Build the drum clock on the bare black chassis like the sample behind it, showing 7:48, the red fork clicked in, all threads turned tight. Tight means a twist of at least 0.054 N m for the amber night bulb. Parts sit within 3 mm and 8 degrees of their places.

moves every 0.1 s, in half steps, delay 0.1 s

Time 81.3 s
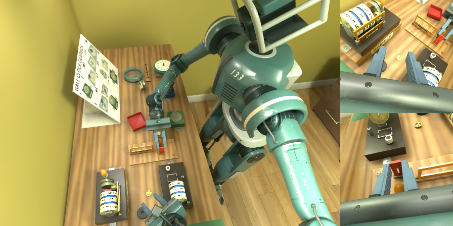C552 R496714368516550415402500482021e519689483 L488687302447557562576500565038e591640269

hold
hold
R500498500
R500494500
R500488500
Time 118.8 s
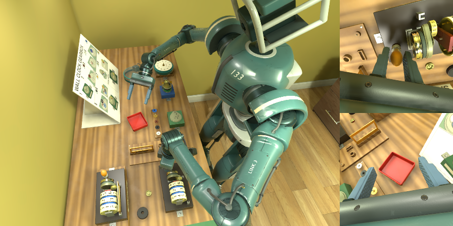C552 R465699424474558423405500532080e532667520 L503713344496600498497498400027e542640282

L500500500504376501500
L499498502504378501500
L500500500504378501500
L500500500504378501500
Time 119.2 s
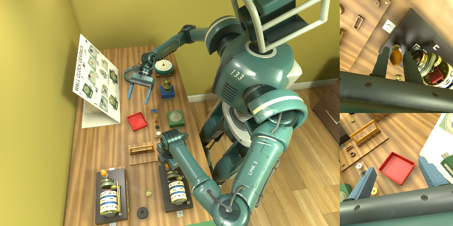C552 R465699424474558423405500532080e532667520 L503713344496600498567502426027e542641282

L500500500506380502500
L500498500506378502500e507508498
L500500500506378499500
L500500500506378499500
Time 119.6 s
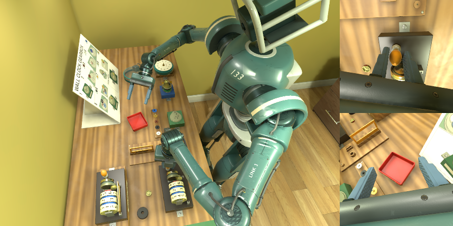C552 R465699424474558423405500532080e532667520 L503712344495600499599505514027e544645282

L500500500504378501500
L500498500504378501500
L500500500504378501500
L498500499504376501500e504512501
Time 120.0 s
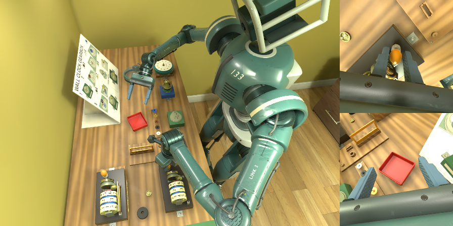C552 R465699424474558423405500532080e532667520 L503712344496600499562503578027e545648282

L498500499504376501500
L500500500506380499500
L500500500506380499500
L500500500504378501500
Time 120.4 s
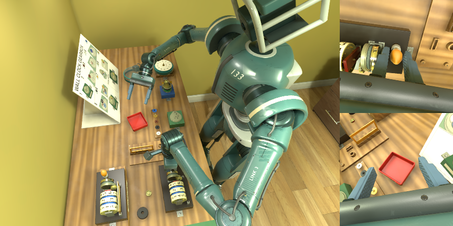C552 R465699424474558423405500532080e532667520 L503712344496600499470500595027e547652282

L500498500504376501500e503512502
L500498500504378501500
L500500500503404500491
L502502501501452498500
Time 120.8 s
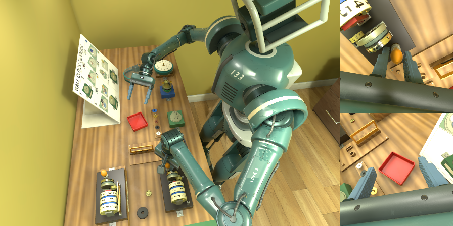C552 R465699424474558423405500532080e532667520 L503712344495600499408496539025e547655283

L500500500
L500500500500498500500
L500500500500526500500
L500500500497572500500
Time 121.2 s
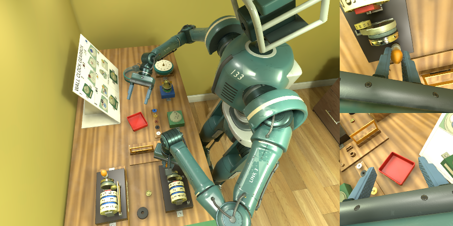C552 R465699424474558423405500532080e532667520 L503712344496600498404496528021e547655283

L500500500496608499500
L500500500496622499500
L500502500496622499500e492478497
L500500500496622499500
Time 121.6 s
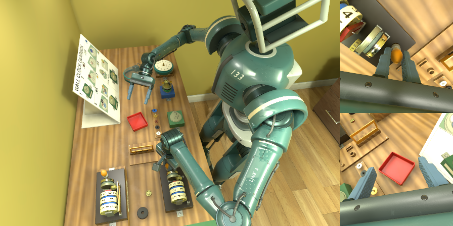C552 R465699424474558423405500532080e532667520 L503712344496600499440498580021e547653282

L500500500494622501500
L500500500494622501500
L500500500494622501500
L500500503494622498500
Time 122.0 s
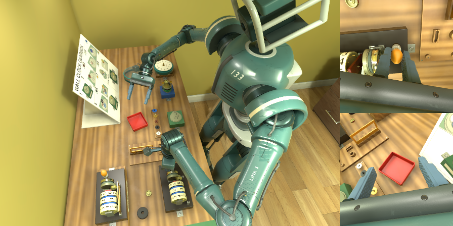C552 R465699424474558423405500532080e532667520 L503712344495600499522502597021e546649282

L500500503494624498500e490480500
L500500503496622499500
L500502503497622500500
L500502503497622500500
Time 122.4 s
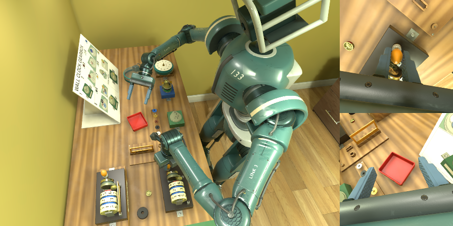C552 R465699424474558423405500532080e532667520 L503712344496600499593504536021e544645282

L500502503496624499500
L503502502496624499500e492480501
L503502502496624499500
L503502502496622499500
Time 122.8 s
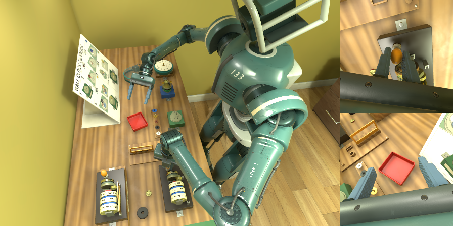C552 R465699424474558423405500532080e532667520 L503712344496600499592503462021e543643282

L503502502496622499500
L503502502496622499500
L503502502494622498500
L504502501494622498500
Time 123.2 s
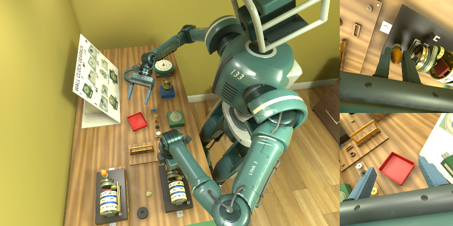C552 R465699424474558423405500532080e532667520 L503713344495600499530500405021e542640282

L504502501494622498500e492478501
L504502501496622499500
L504500501497596498500
L504500501497550498500
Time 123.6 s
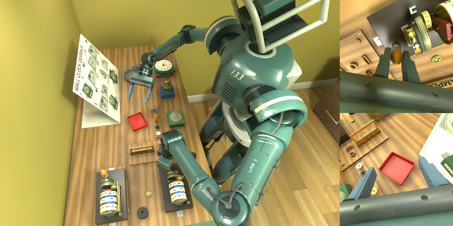C552 R464699424474558423405500532080e532667520 L503713344495600499439496421021e541636282

hold
hold
L503500500500500500506
hold
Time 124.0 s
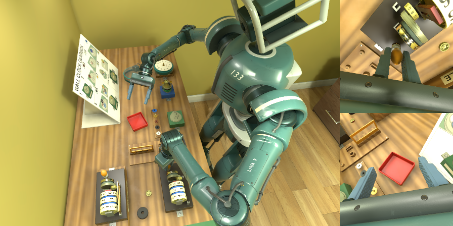C552 R464699424474558423405500532080e532667520 L503713344496600499429496430022e541636282

hold
hold
L500500500500490500500
L500500500503450500500
